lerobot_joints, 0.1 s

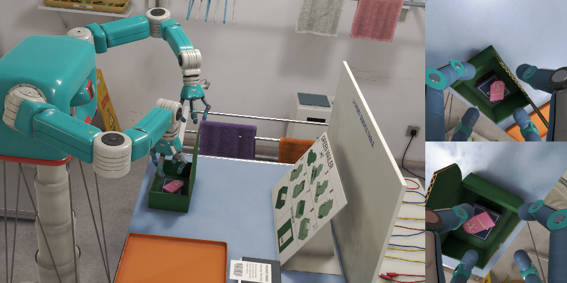R joints 76 48 -68 108 87 -83 -85, 428 -128 185, 3 13 -99, -94 34 1, 62, tips 0 -38 123, 38 0 123, 0 37 123, -38 0 123. L joints 91 57 -84 104 -84 65 77, 484 150 227, 16 -22 -96, 97 21 11, 58, tips 0 36 123, 36 0 123, 0 -36 123, -36 0 123. Torso joints 561. Base. Camera 574 -1538 1087, -1 87 -49, 99 6 9
{"right_j1.pos": 75.5, "right_j2.pos": 48.0, "right_j3.pos": -68.2, "right_j4.pos": 108.3, "right_j5.pos": 86.8, "right_j6.pos": -82.9, "right_j7.pos": -85.5, "right_grip.pos": 49, "right_thumb_x.pos": 0.0, "right_thumb_y.pos": -37.9, "right_thumb_z.pos": 123.0, "right_index_x.pos": 37.6, "right_index_y.pos": 0.0, "right_index_z.pos": 123.2, "right_middle_x.pos": 0.0, "right_middle_y.pos": 37.3, "right_middle_z.pos": 123.2, "right_ring_x.pos": -37.6, "right_ring_y.pos": 0.0, "right_ring_z.pos": 123.2, "left_j1.pos": 90.9, "left_j2.pos": 56.6, "left_j3.pos": -84.2, "left_j4.pos": 104.1, "left_j5.pos": -83.7, "left_j6.pos": 64.6, "left_j7.pos": 76.9, "left_grip.pos": 46, "left_thumb_x.pos": 0.0, "left_thumb_y.pos": 35.5, "left_thumb_z.pos": 123.0, "left_index_x.pos": 36.1, "left_index_y.pos": 0.0, "left_index_z.pos": 123.3, "left_middle_x.pos": 0.0, "left_middle_y.pos": -35.7, "left_middle_z.pos": 123.0, "left_ring_x.pos": -35.8, "left_ring_y.pos": 0.0, "left_ring_z.pos": 122.9, "t1.pos": 561.2, "forward.pos": 0.0, "left.pos": 0.0, "turn_left.pos": 0.0}

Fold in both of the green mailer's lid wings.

{"right_j1.pos": 75.9, "right_j2.pos": 51.6, "right_j3.pos": -64.3, "right_j4.pos": 102.1, "right_j5.pos": 92.5, "right_j6.pos": -83.2, "right_j7.pos": -103.5, "right_grip.pos": 42, "right_thumb_x.pos": 0.0, "right_thumb_y.pos": -31.0, "right_thumb_z.pos": 121.9, "right_index_x.pos": 27.9, "right_index_y.pos": 0.0, "right_index_z.pos": 121.0, "right_middle_x.pos": 0.0, "right_middle_y.pos": 28.1, "right_middle_z.pos": 121.0, "right_ring_x.pos": -27.9, "right_ring_y.pos": 0.0, "right_ring_z.pos": 121.1, "left_j1.pos": 89.8, "left_j2.pos": 51.1, "left_j3.pos": -82.1, "left_j4.pos": 89.4, "left_j5.pos": -74.6, "left_j6.pos": 70.4, "left_j7.pos": 57.8, "left_grip.pos": 46, "left_thumb_x.pos": 0.0, "left_thumb_y.pos": 35.5, "left_thumb_z.pos": 123.0, "left_index_x.pos": 36.0, "left_index_y.pos": 0.0, "left_index_z.pos": 123.4, "left_middle_x.pos": 0.0, "left_middle_y.pos": -36.0, "left_middle_z.pos": 123.1, "left_ring_x.pos": -35.5, "left_ring_y.pos": 0.0, "left_ring_z.pos": 122.8, "t1.pos": 561.2, "forward.pos": 0.0, "left.pos": 0.0, "turn_left.pos": 0.0}
